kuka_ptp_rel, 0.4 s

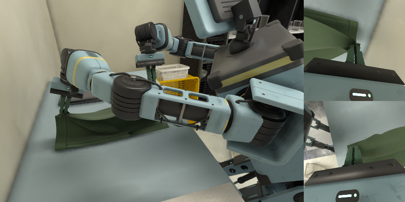R joints 121 15 -65 94 111 -93 -41, 437 36 212, -27 40 -88, 83 56 0, 4. L joints 132 18 -96 50 -101 87 -24, 733 233 146, 28 23 -93, 78 51 36, 4. Torso joints 329. Base. Camera 200 731 573, 28 -81 -52, -95 -32 0

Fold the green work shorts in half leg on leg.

R: PTP_REL {A1 -6.06, A2 5.23, A3 1.38, A4 0.33, A5 0.16, A6 1.33, A7 -6.37}
R: GRIP(5.4)
L: PTP_REL {A1 -0.74, A2 -1.97, A3 -0.40, A4 -2.66, A5 -0.30, A6 -0.09, A7 -0.21}
L: GRIP(0.0)
